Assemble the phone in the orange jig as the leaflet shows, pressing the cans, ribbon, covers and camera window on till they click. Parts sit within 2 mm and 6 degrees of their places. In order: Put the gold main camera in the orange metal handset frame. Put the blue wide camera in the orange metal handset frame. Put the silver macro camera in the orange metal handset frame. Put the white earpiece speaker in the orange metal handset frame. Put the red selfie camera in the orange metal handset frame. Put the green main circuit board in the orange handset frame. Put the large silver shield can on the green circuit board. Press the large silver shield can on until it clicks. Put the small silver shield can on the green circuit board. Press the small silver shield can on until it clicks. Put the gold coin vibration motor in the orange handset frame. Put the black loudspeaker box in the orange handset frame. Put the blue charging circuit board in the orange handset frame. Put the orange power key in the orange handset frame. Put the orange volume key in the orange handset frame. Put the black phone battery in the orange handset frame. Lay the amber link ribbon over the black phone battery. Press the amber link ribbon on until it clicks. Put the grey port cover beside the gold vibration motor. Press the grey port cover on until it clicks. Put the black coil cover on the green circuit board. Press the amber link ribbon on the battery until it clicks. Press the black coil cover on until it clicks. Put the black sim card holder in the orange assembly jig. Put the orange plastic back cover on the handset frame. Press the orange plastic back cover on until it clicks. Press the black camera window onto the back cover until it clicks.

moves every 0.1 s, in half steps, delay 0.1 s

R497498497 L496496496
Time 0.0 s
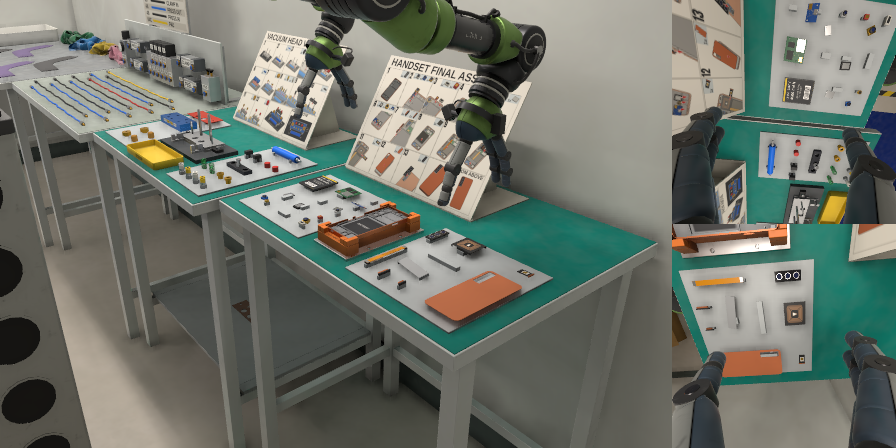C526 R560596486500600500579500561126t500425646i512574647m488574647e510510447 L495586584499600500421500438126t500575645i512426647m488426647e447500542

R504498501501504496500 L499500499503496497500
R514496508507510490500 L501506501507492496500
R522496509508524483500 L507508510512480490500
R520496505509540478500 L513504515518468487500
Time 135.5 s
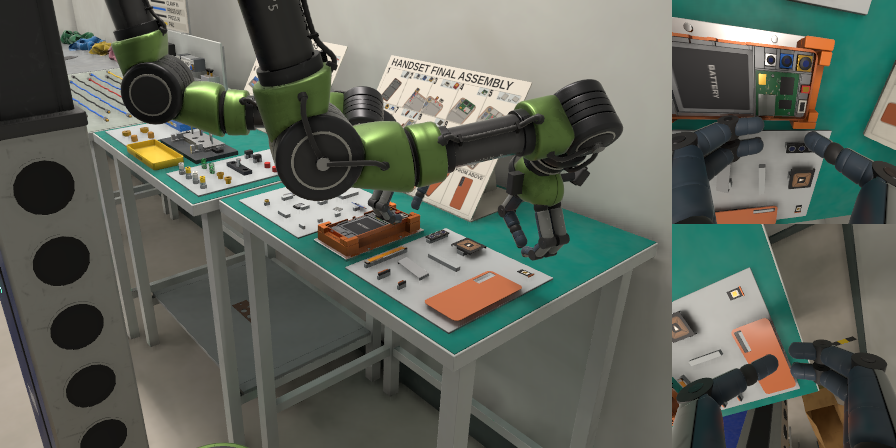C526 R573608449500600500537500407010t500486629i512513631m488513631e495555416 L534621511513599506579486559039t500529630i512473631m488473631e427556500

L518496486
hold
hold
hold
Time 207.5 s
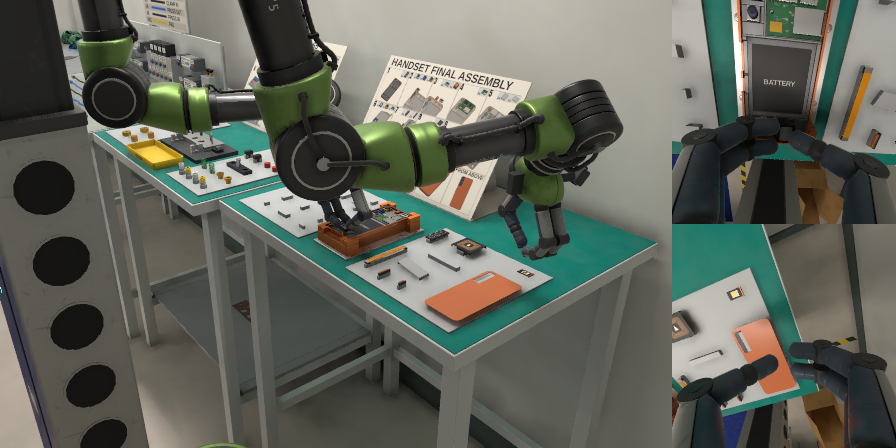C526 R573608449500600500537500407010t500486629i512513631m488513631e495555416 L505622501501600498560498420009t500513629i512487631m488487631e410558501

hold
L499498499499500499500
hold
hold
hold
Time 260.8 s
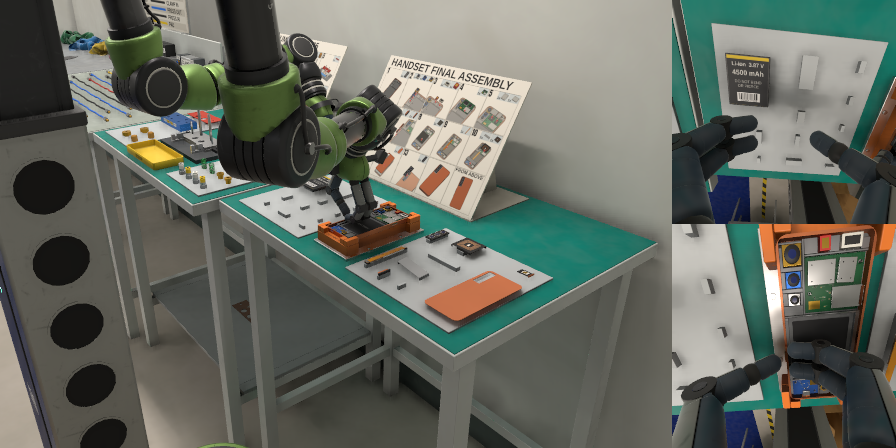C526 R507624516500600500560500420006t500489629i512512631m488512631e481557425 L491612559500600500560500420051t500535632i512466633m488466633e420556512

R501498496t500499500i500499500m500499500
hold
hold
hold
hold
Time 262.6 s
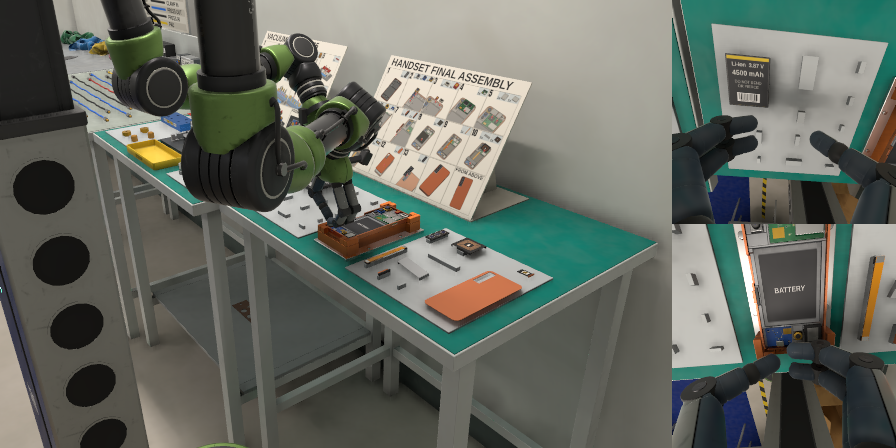C526 R499620502500600500560500420007t500488630i512512631m488512631e474558410 L491612559500600500560500420051t500535632i512466633m488466633e420556512

R518500471
R537502447
R552502423
R566504406
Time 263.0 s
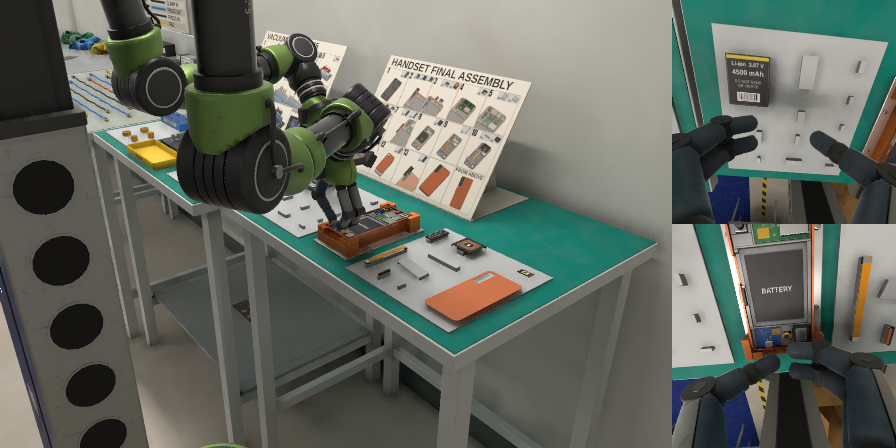C526 R501620499500600500560500420007t500488630i512512631m488512631e473557408 L491612559500600500560500420051t500535632i512466633m488466633e420556512

R571506397t500498500i500501500m500502500
R571514397
R567522401m500501500
R554530419i500501500
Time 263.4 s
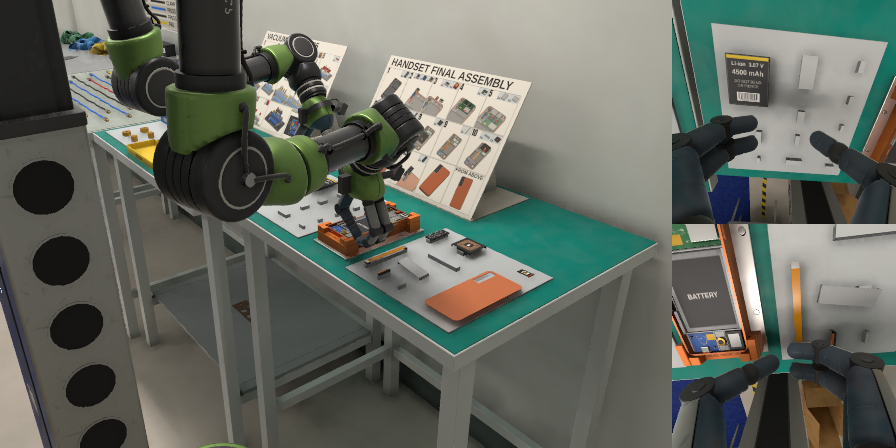C526 R514621482500600500560501420009t500486630i512512631m488513631e467557404 L491612559500600500560500420051t500535632i512466633m488466633e420556512

R538530443
R521522468
hold
R503502494
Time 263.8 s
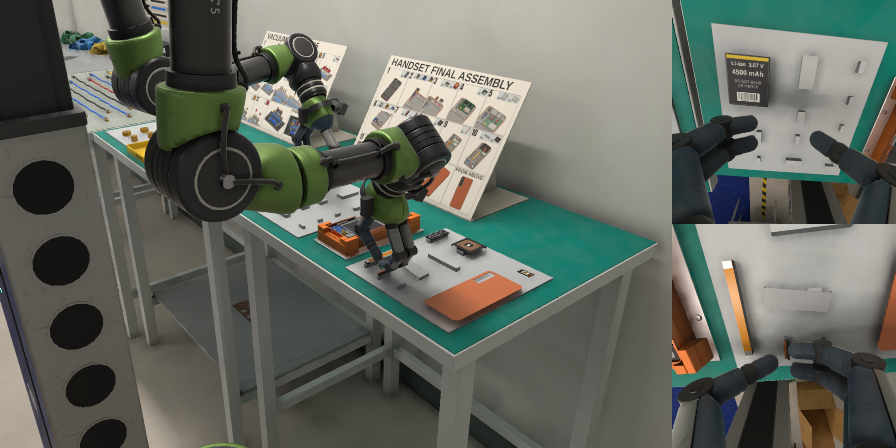C526 R521625472499600501560501420010t500486630i512513631m488513631e465557404 L491612559500600500560500420051t500535632i512466633m488466633e420556512

hold
hold
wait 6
R499506499500498500500
R499510499
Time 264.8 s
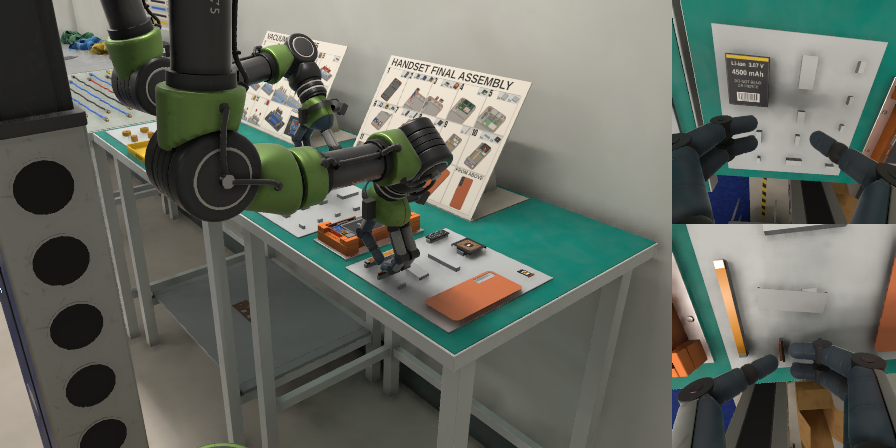C526 R522626471500600500560500420010t500486630i512513631m488513631e465557404 L491612559500600500560500420051t500535632i512466633m488466633e420556512

R499512499
R497512497501498499500
R497510497
R497508497
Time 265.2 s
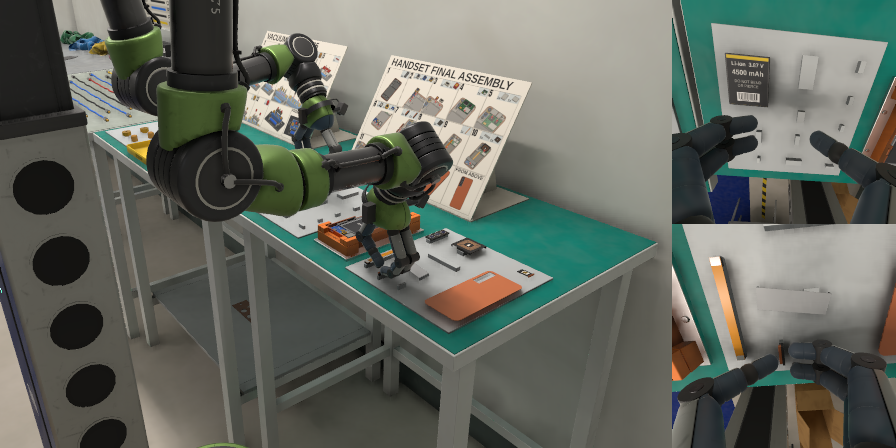C526 R521628470500600500561500421010t500486630i512513631m488513631e465557405 L491612559500600500560500420051t500535632i512466633m488466633e420556512

hold
R500502500
hold
hold
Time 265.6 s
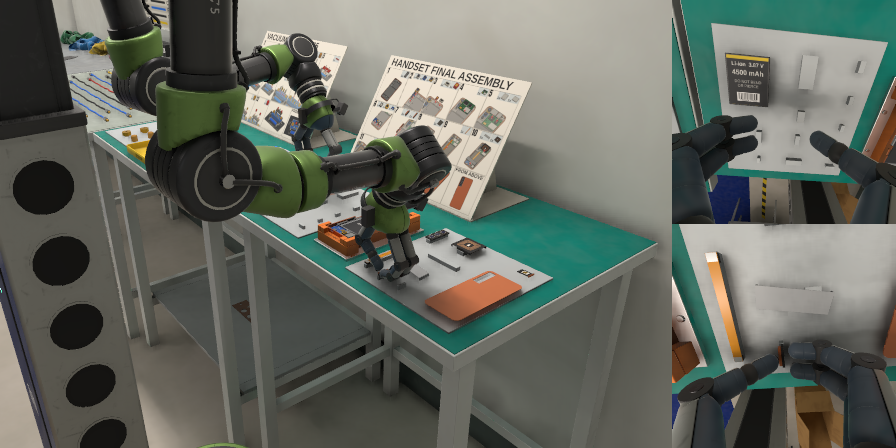C526 R521629470500600500561500421010t500486630i512513631m488513631e465557404 L491612559500600500560500420051t500535632i512466633m488466633e420556512

hold
Rt500505500i500496500m500496500
Ri500495500m500495500
Rt500506500i500495500m500495500
Rt500506500i500495500m500495500
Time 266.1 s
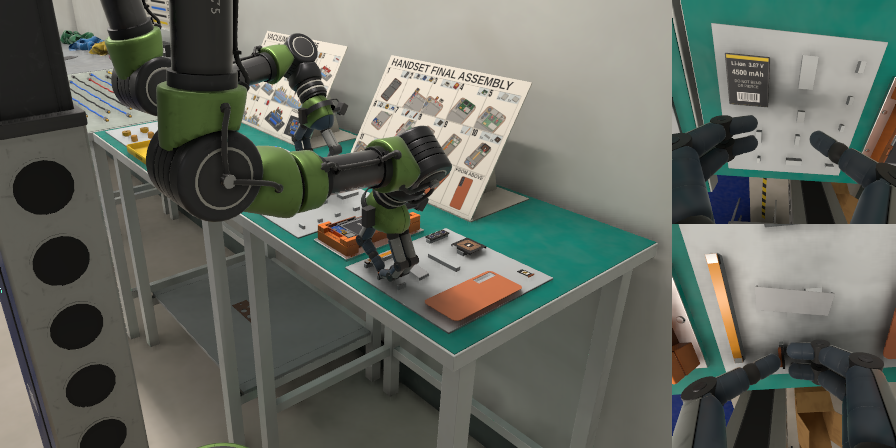C526 R521629470500600500561500421006t500488630i512511631m488511631e465557405 L491612559500600500560500420051t500535632i512466633m488466633e420556512

Rt500501499i500499499m500499499
Rt500502498i500498499m500499499
Rt500501498
Rt500502499i500498499m500498499
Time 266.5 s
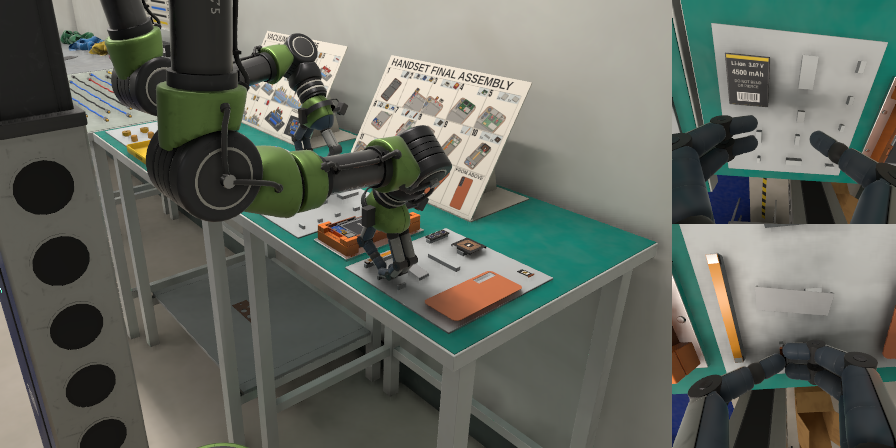C526 R521629470500600500561500421000t500492630i512508631m488508631e465557405 L491612559500600500560500420051t500535632i512466633m488466633e420556512

hold
hold
R495492512
R492484530
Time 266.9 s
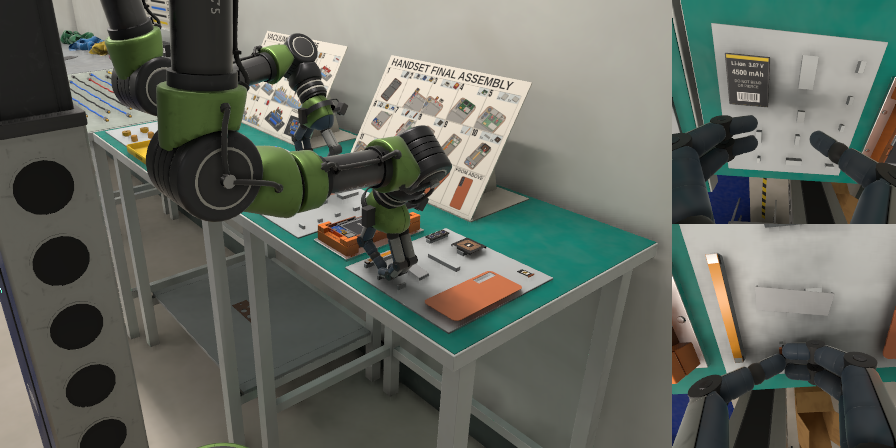C526 R521629470500600500561500421000t500493629i512507630m488507630e465557405 L491612559500600500560500420051t500535632i512466633m488466633e420556512

R488470562
R485460589
R479460610501502501500
R478468620
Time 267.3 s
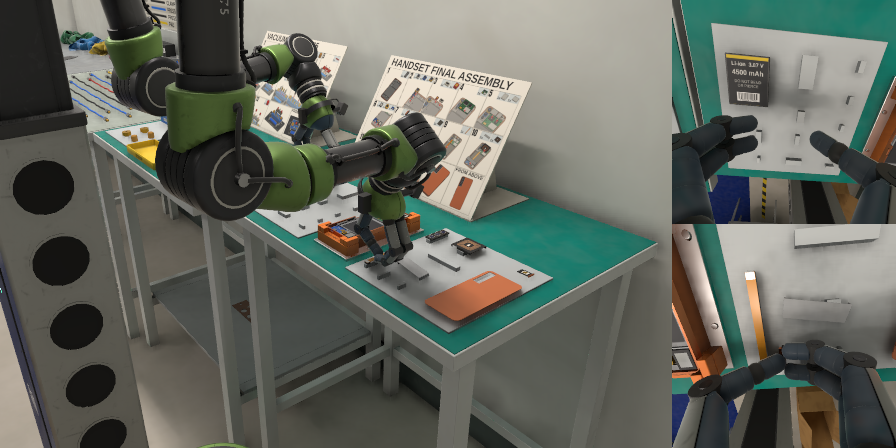C526 R520625479501600500561499421000t500493629i512507630m488507630e468557406 L491612559500600500560500420051t500535632i512466633m488466633e420556512

R476480623
R477490624
R477498622
R478504615500502500500
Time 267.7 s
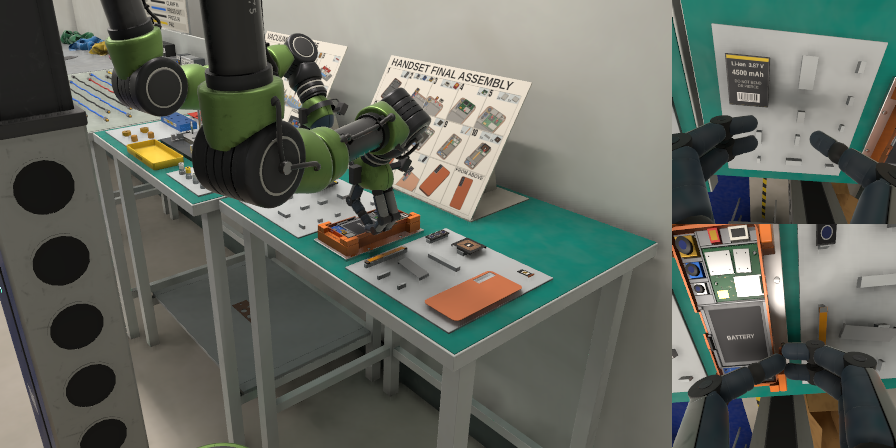C526 R517621500500600500561500421000t500493629i512507630m488507630e477558415 L491612559500600500560500420051t500535632i512466633m488466633e420556512

R482506592
R487506566
R492504536
hold
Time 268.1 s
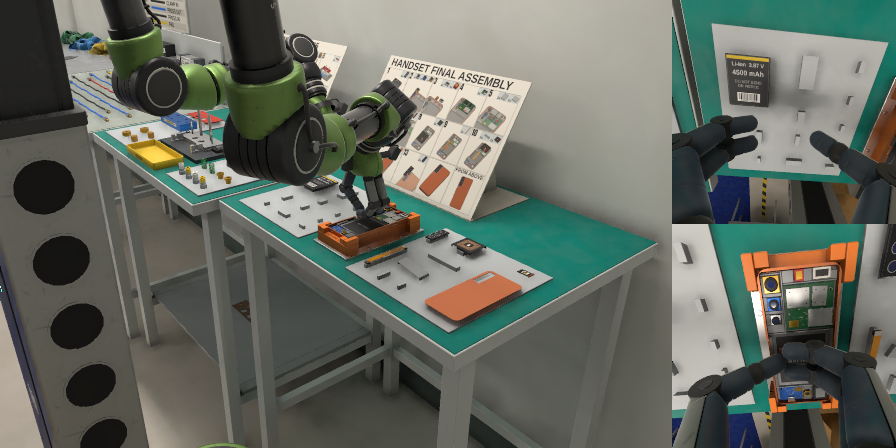C526 R514622517500600499560499420000t500493629i512507630m488507630e483556427 L491612559500600500560500420051t500535632i512466633m488466633e420556512

hold
hold
hold
hold
hold
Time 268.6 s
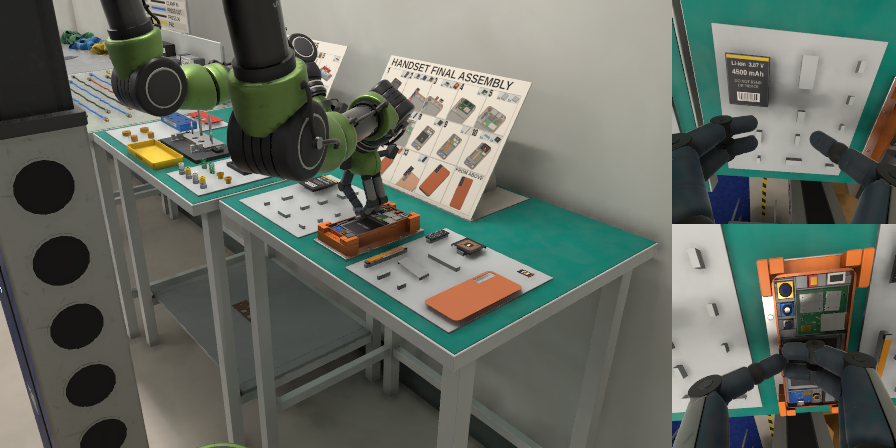C526 R513623519500600500560500420000t500493629i512507630m488507630e484556429 L491612559500600500560500420051t500535632i512466633m488466633e420556512

hold
hold
R499502499t500503498i500499500m500499500
R499504499
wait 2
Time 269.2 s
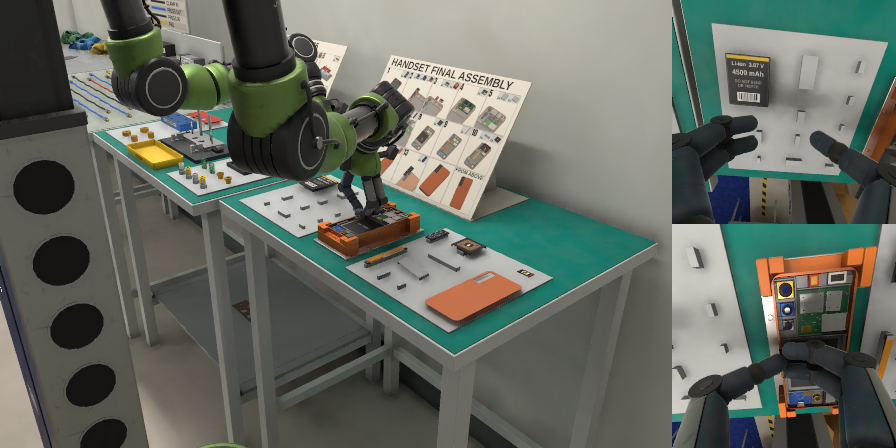C526 R513623519500600500560500420000t500493629i512507631m488507631e484556429 L491612559500600500560500420051t500535632i512466633m488466633e420556512

hold
R501498499
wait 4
R499498499
hold
hold
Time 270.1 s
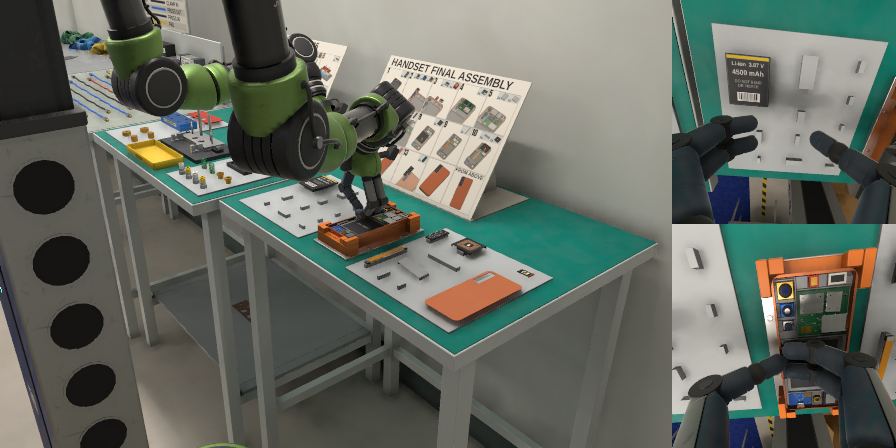C526 R513623519500600500560500420000t500493629i512507631m488507631e484556429 L491612559500600500560500420051t500535632i512466633m488466633e420556512

hold
hold
hold
R499500499
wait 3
R499500499
R499504499
hold
R499506499
hold
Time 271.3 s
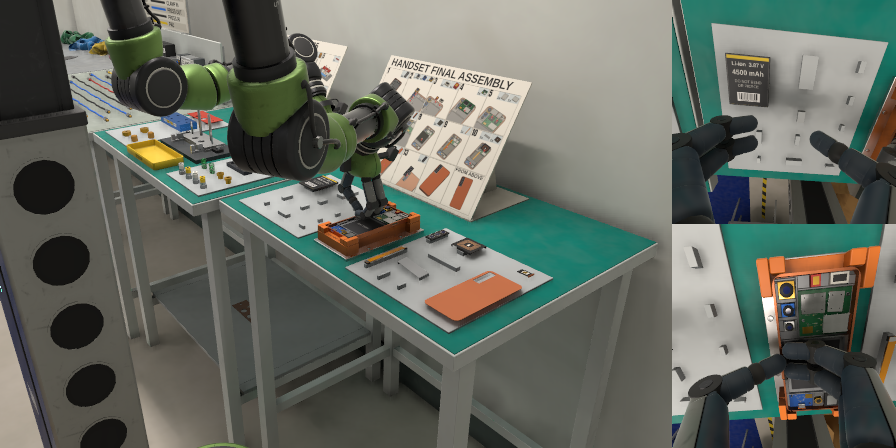C526 R513624519500600500560500420000t500493629i512507631m488507631e484556429 L491612559500600500560500420051t500535632i512466633m488466633e420556512

hold
hold
R497500500t500501499
R496500502t500501500i500499500m500499500
R493500505t500499500i500501500m500501500
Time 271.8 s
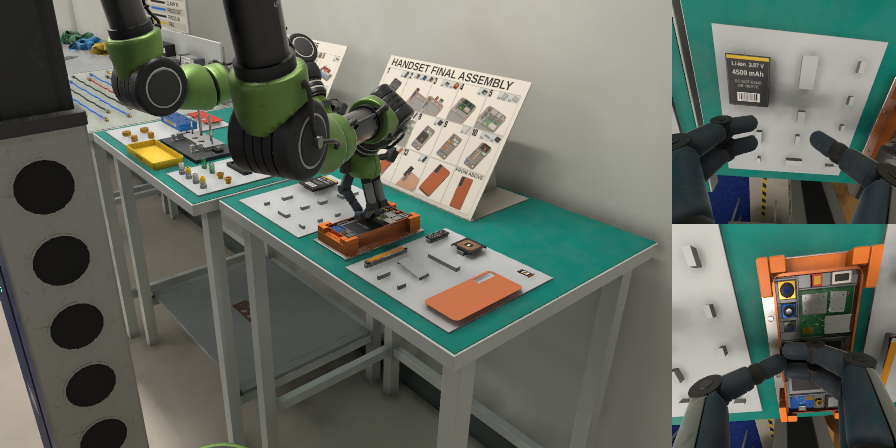C526 R513625519500600500560500420000t500493629i512507631m488507631e484556429 L491612559500600500560500420051t500535632i512466633m488466633e420556512

R493500505t500497500i500502500m500502500
R495500506t500496500i500503499m500503499
Rt500496500i500503499m500503499
Ri500502500
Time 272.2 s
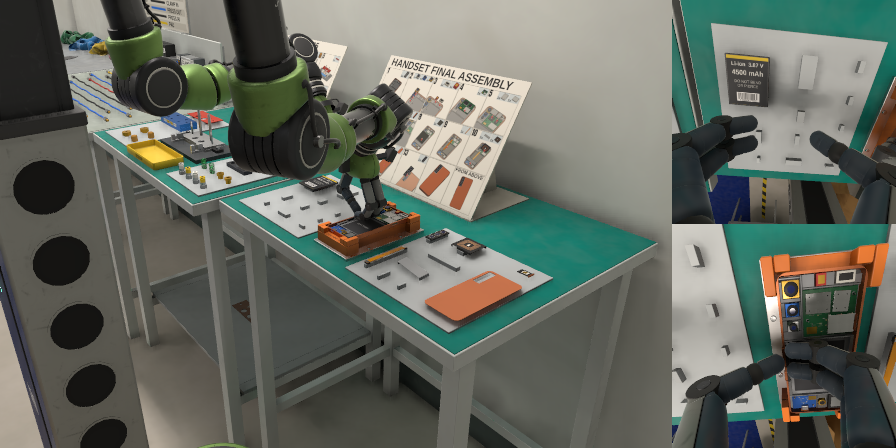C526 R513625520500600500560500420002t500491629i512510631m488510631e484556430 L491612559500600500560500420051t500535632i512466633m488466633e420556512

R497498500m500501500
R499498499
R500498497
hold
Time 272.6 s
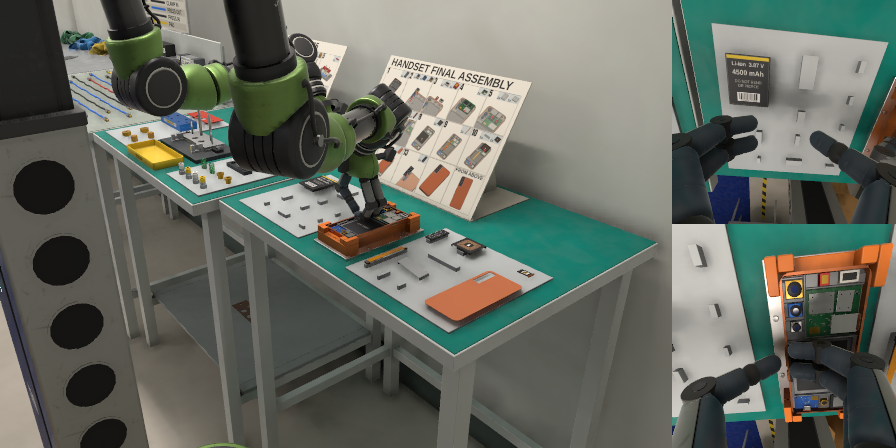C526 R512625520500600500560500420007t500489629i512513631m488513631e484556430 L491612559500600500560500420051t500535632i512466633m488466633e420556512

R500498497
Rm500499500
Rt500499501i500499500
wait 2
R500494497
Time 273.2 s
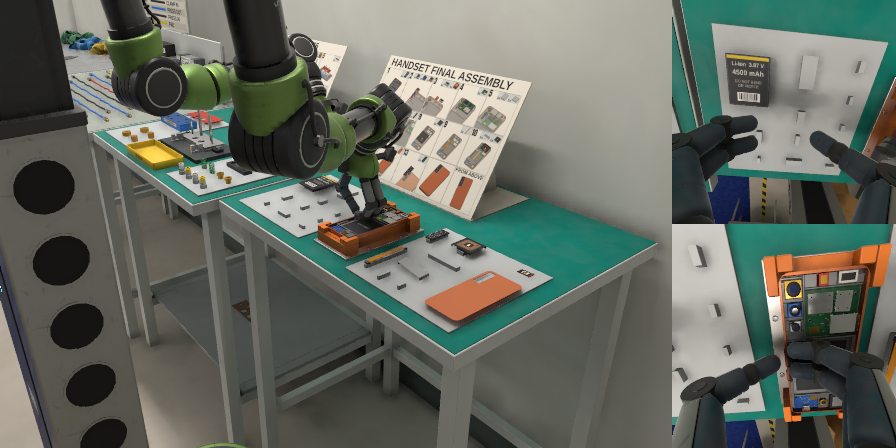C526 R512625520500600500560500420007t500488629i512512631m488512631e484556430 L491612559500600500560500420051t500535632i512466633m488466633e420556512

R498490496
R492486485
R483486471
R470484446
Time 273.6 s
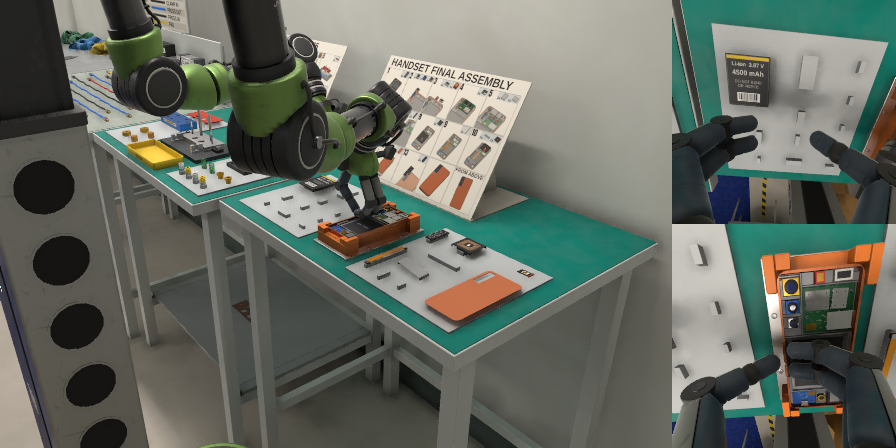C526 R512623519500600500560500420007t500488630i512512631m488512631e483556429 L491612559500600500560500420051t500535632i512466633m488466633e420556512

R459482429
R459484429
R467486444
R480492466
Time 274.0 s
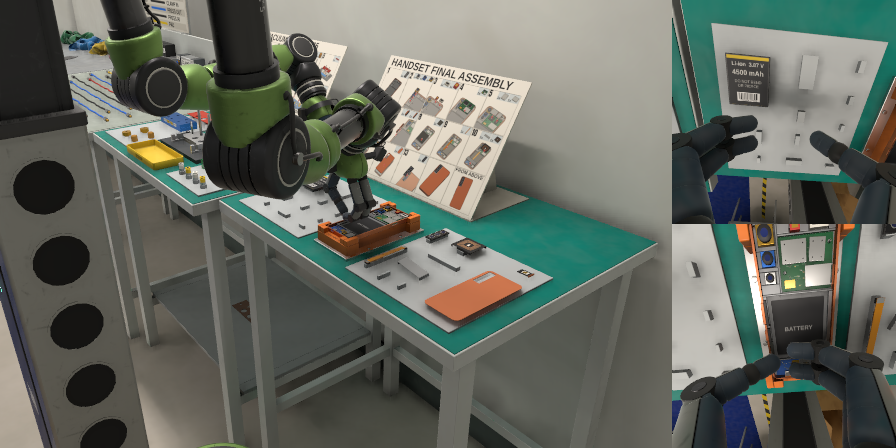C526 R506621510500600500560500420007t500488630i512512631m488512631e478557418 L491612559500600500560500420051t500535632i512466633m488466633e420556512

hold
hold
hold
hold
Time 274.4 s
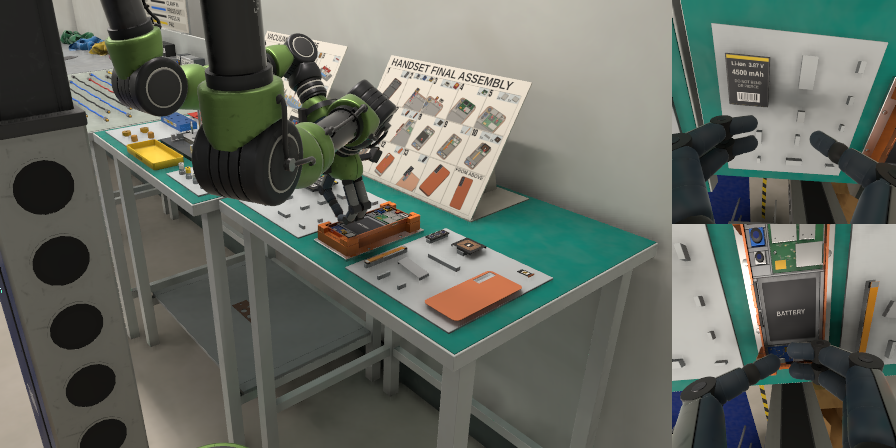C526 R504620506500600500560500420007t500488630i512512631m488512631e476558414 L491612559500600500560500420051t500535632i512466633m488466633e420556512

hold
R511496491 L499510513
R527494481 L498526533
R553492464 L498550562499500499500
R579488450 L495566584
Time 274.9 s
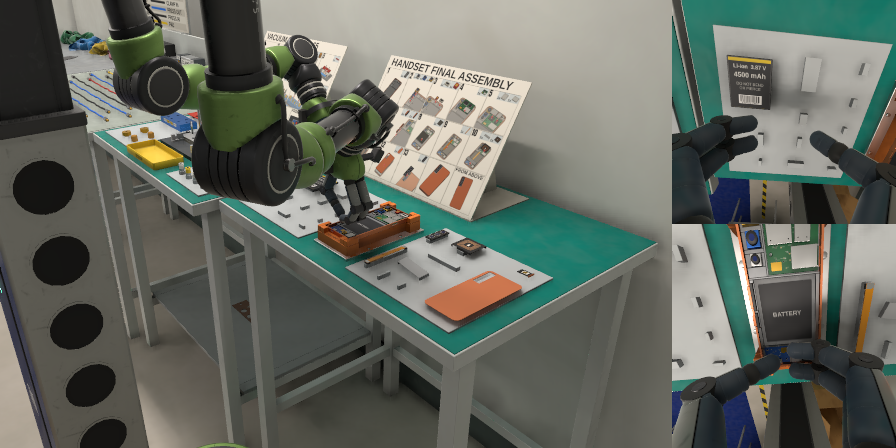C526 R506619504500600500560500420007t500488630i512512631m488512631e476558414 L491614561500600500560500420051t500535632i512466633m488466633e421556513

R596486438 L496564582499500499500
R604484432 L496550564
R607482429 L496528537
R609482426
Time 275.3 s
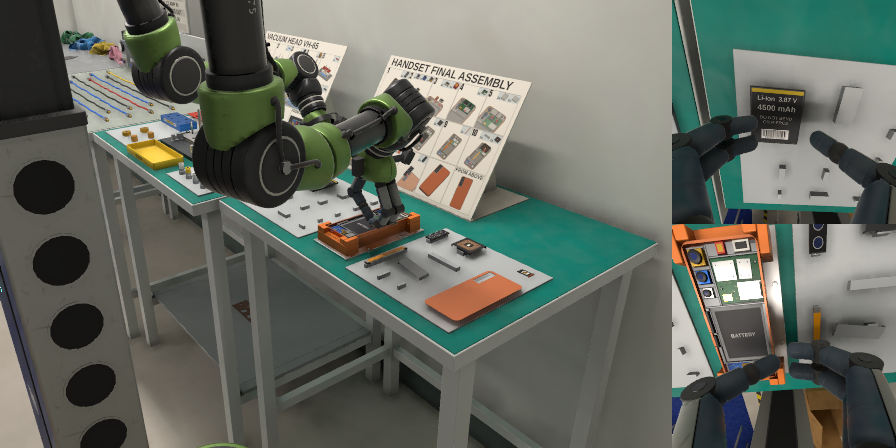C526 R518618497500600500560500420007t500488630i512512631m488512631e476558414 L491624573500600498560499420051t500535632i512466633m488466633e427553523

R611482427
R611482427t500498500i500501500m500501500
R608482430
R600484434
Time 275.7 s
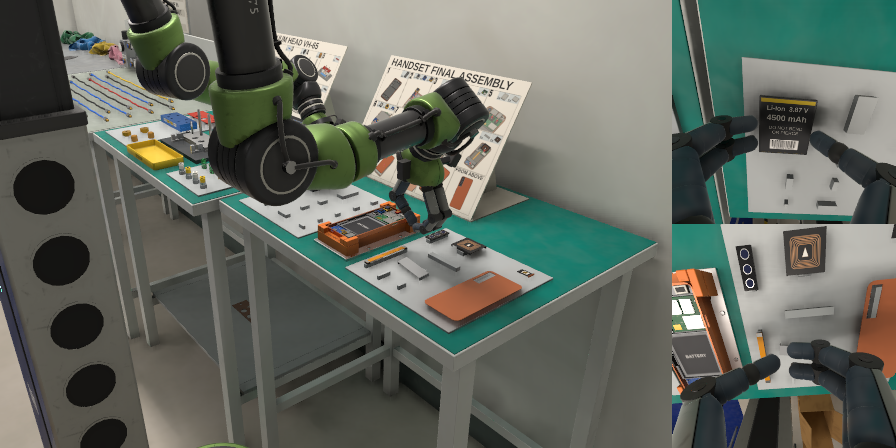C526 R539615484500600501560501420007t500487630i512512631m488512631e481557417 L490626577500600499560499420051t500535632i512466633m488466633e428553525

R581488446m500501500
R559490461
R531494477
hold
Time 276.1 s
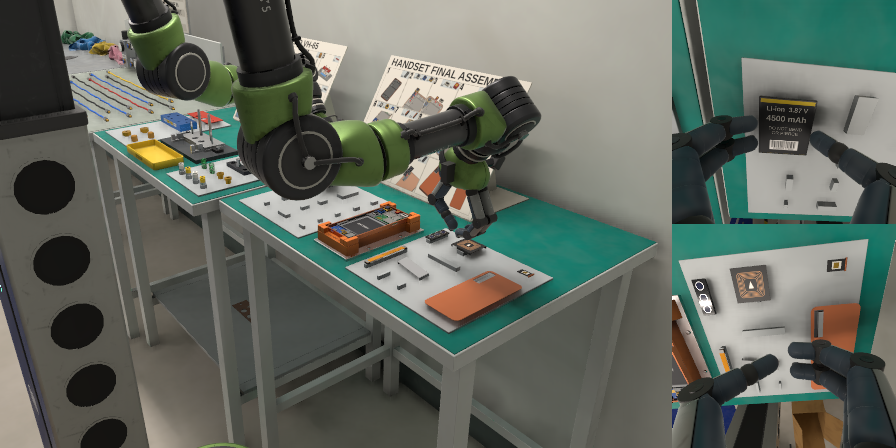C526 R553613474500600500560500420010t500486630i512512631m488513631e488557419 L491626577500600499560499420051t500535632i512466633m488466633e428553525

hold
hold
hold
hold
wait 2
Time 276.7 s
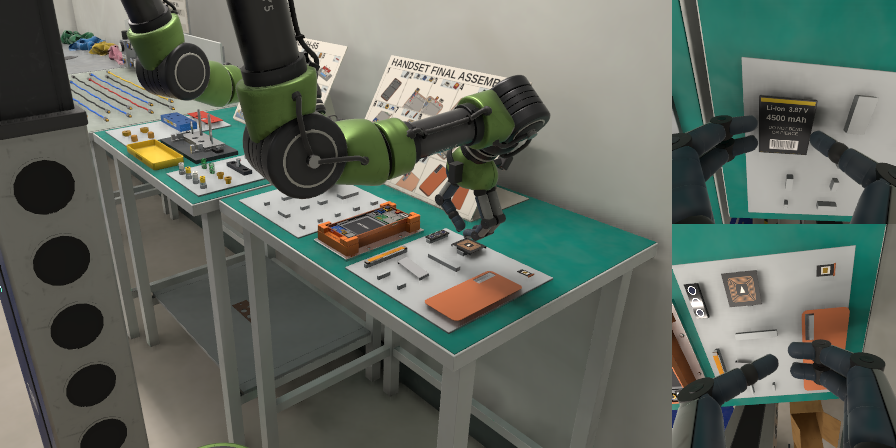C526 R555612473500600500560500420010t500486630i512512631m488513631e489556419 L490626577500600499560499420051t500535632i512466633m488466633e428553525

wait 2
L499504499
L499508499
L499512499
L499510499
L499508499
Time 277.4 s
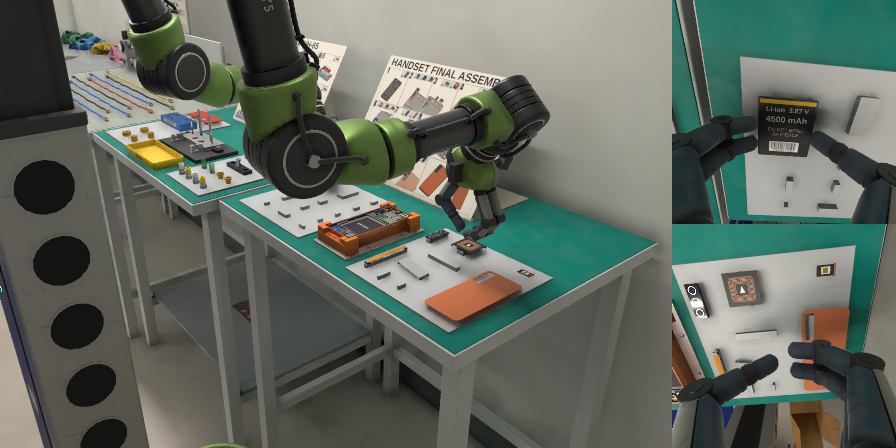C526 R555612473500600500560500420010t500486630i512512631m488513631e489556419 L490627577500600499560499420051t500535632i512466633m488466633e428553525

L499506499
hold
hold
hold
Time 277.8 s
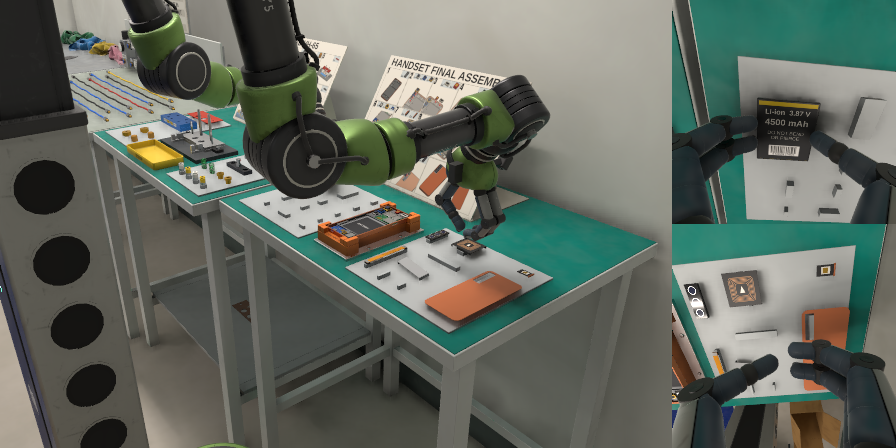C526 R555612473500600500560500420010t500486630i512512631m488513631e489556419 L490629577500600499560499420051t500535632i512466633m488466633e428553525

Lt500495498i500505498m500505498
hold
Li500505498m500500499
Lt500501500i500499500m500499500
Lt500499499i500501500m500501500
Lt500497498i500503499m500503499
hold
Lt500495498i500504498m500503498
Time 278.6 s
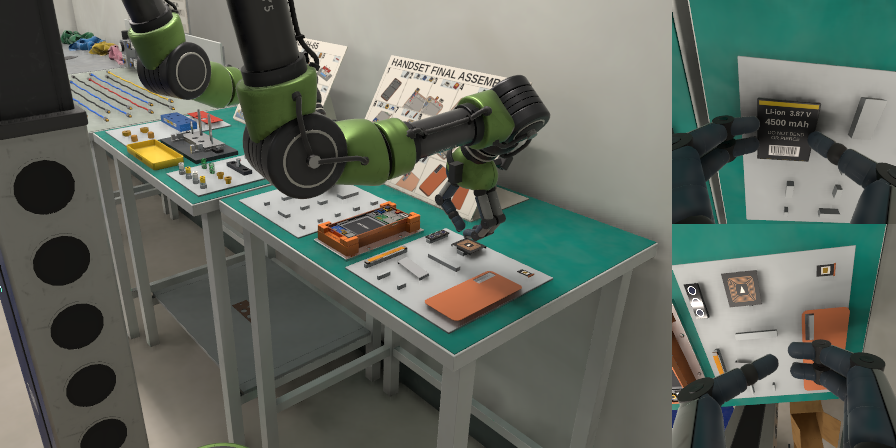C526 R555612473500600500560500420010t500486630i512512631m488513631e489556419 L490629577500600499560499420047t500532630i512468631m488468631e428553525

hold
hold
L503492484
L510482468
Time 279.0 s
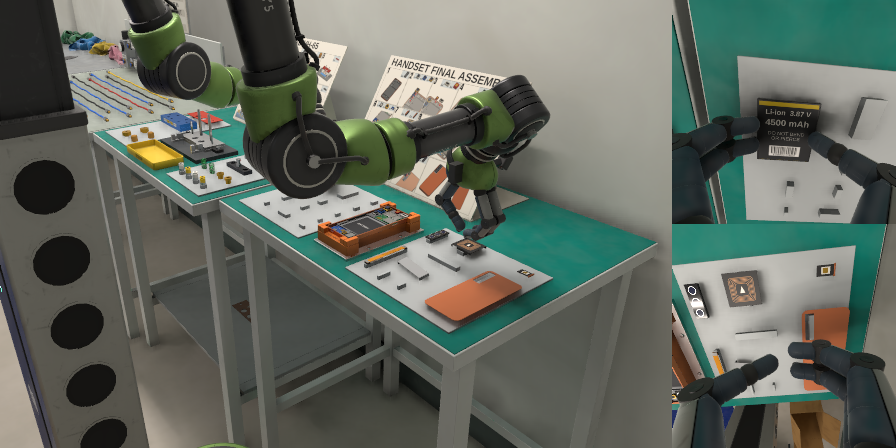C526 R555612473500600500560500420010t500486630i512512631m488513631e489556419 L490629577500600499560499420047t500532630i512468631m488468631e428553525

L519466439
L529456413
L537456393499500499500
L540466383
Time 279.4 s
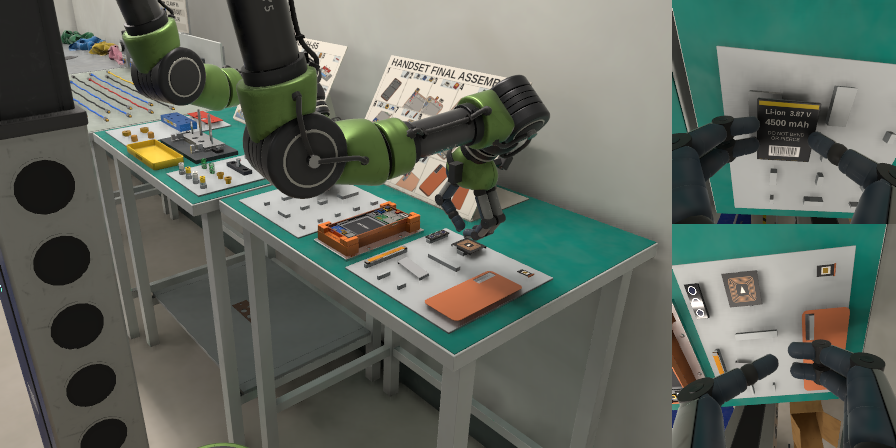C526 R555612473500600500560500420010t500486630i512512631m488513631e489556419 L493626571500600499560499420047t500532630i512468631m488468631e426554519

L541480379
L541490379
L541496379
L541498379
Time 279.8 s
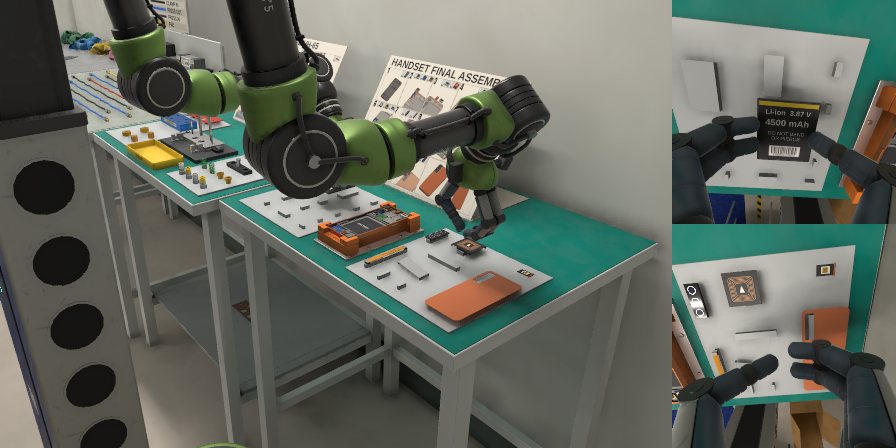C526 R555612473500600500560500420010t500486630i512512631m488513631e489556419 L500620549500600499560499420047t500532630i512468631m488468631e422556511

L540498377
L540498377
L540504380
L538506389
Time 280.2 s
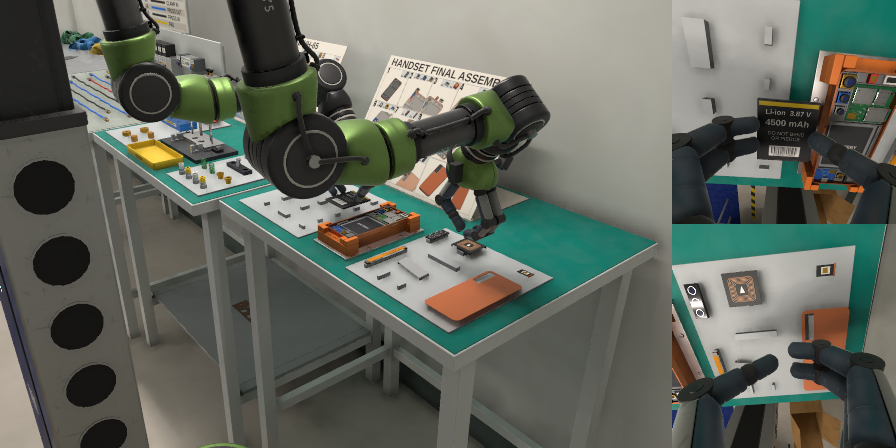C526 R555612473500600500560500420010t500486630i512512631m488513631e489556419 L507620531500600499560499420047t500532630i512468631m488468631e419557506

L529510411
L520510435
L511508464
hold
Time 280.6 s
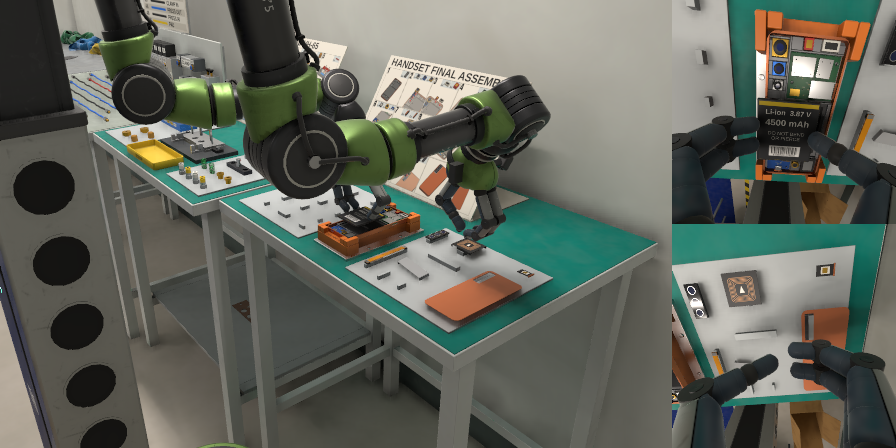C526 R555612473500600500560500420010t500486630i512512631m488513631e489556420 L513622513500600499560499420047t500532630i512468631m488468631e419557504

hold
hold
hold
hold
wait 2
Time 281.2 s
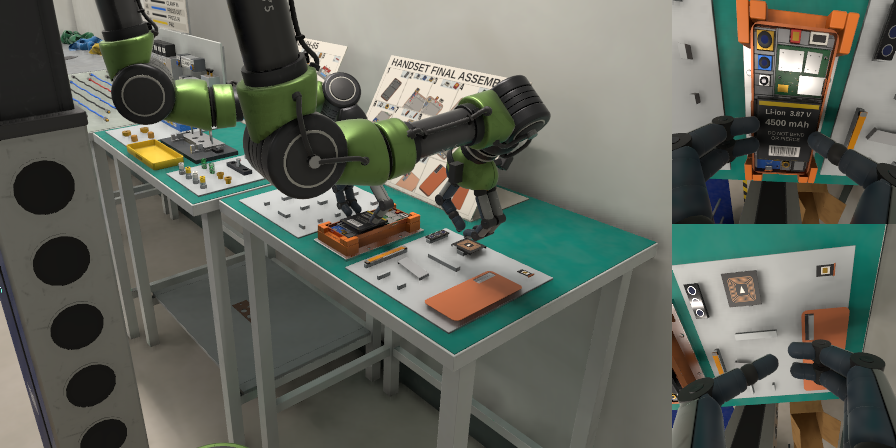C526 R555612473500600500560500420010t500486630i512512631m488513631e489556419 L514623510501600498560498420047t500532630i512468631m488468631e420557504

L499498499
hold
L499500499
L497504500
L497506500503500500500
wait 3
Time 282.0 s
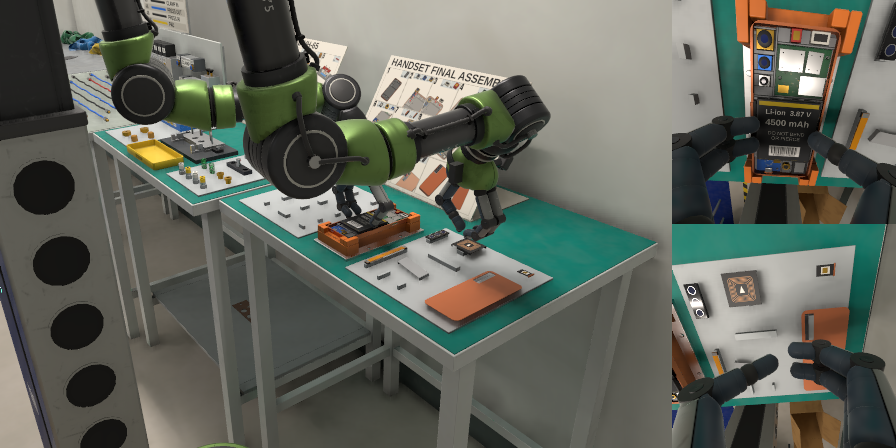C526 R555612473500600500560500420010t500486630i512512631m488513631e489556419 L514623510501600499560499420047t500532630i512468631m488468631e420557504

L496498499
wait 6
L500498500
hold
hold
hold
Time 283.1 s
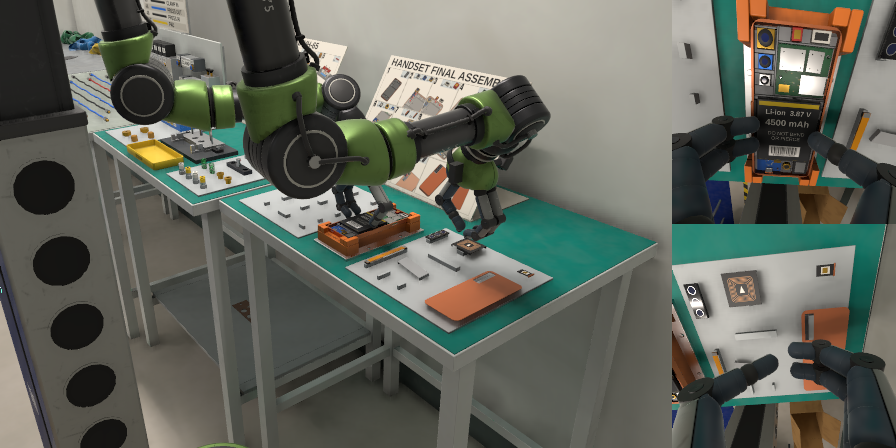C526 R555612473500600500560500420010t500486630i512512631m488513631e489556419 L514623510501600499560499420047t500532630i512468631m488468631e419557504

Lt500496499i500503499m500502500
Lt500499500i500501500m500501500
Lt500501500i500499500m500499500
Lt500503502i500498502m500498502
Lt500503503i500497503m500497503
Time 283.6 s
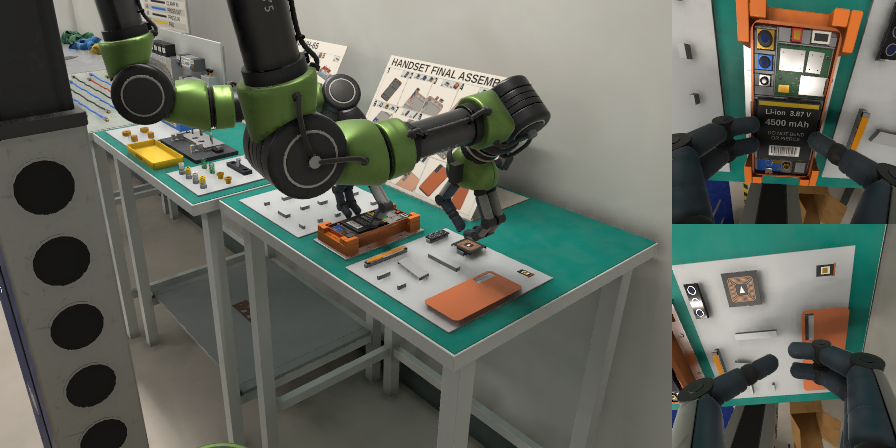C526 R555612473500600500560500420010t500486630i512512631m488513631e489556419 L514623510501600499560499420047t500532630i512468631m488468631e419557504

L497500500
hold
hold
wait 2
L484496499
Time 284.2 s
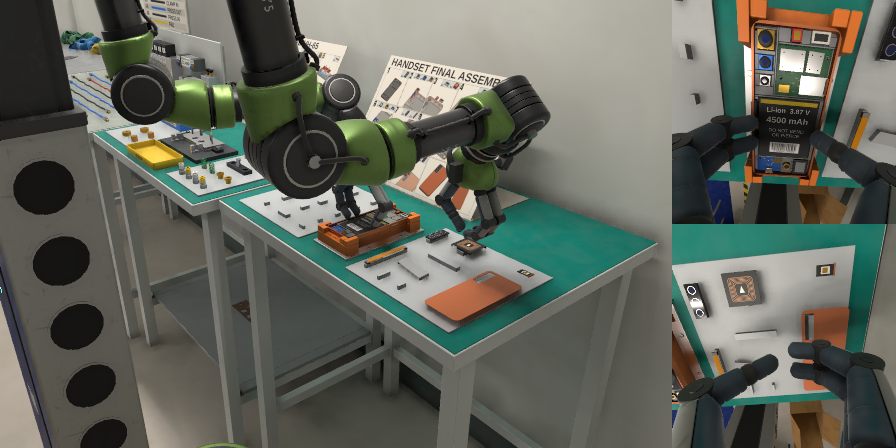C526 R555612473500600500560500420010t500486630i512512631m488513631e489556419 L514623510501600500560499420052t500535632i512466633m488466633e419557504

L466490496
L436484494
L414482491
L417484490
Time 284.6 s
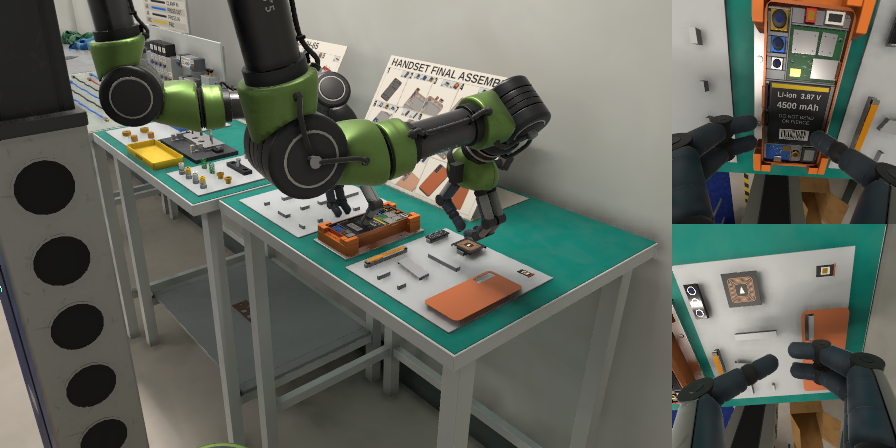C526 R556612473500600500560500420010t500486630i512512631m488513631e489556419 L509622510501600500560499420052t500535633i512466634m488466634e415557502

L434488492
L463494496
L483498498
hold
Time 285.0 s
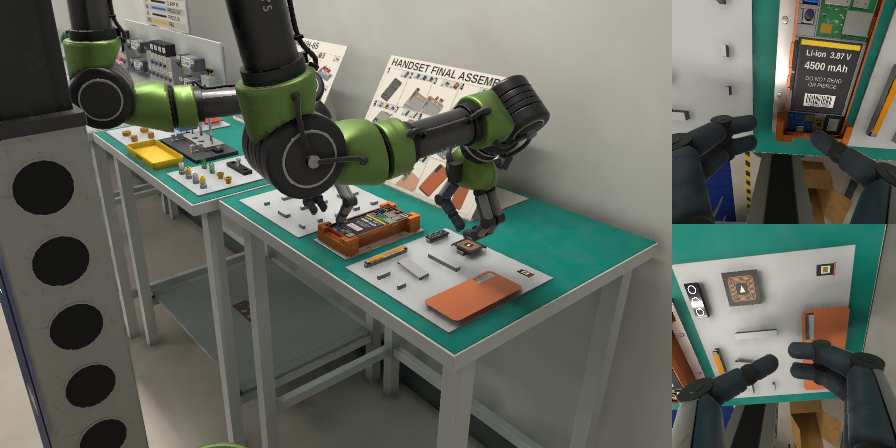C526 R555612473500600500560500420010t500486630i512512631m488513631e489556419 L497620509501600499560499420053t500535633i512466634m488466634e404557500

hold
L499498499
hold
R490500502 L497496506
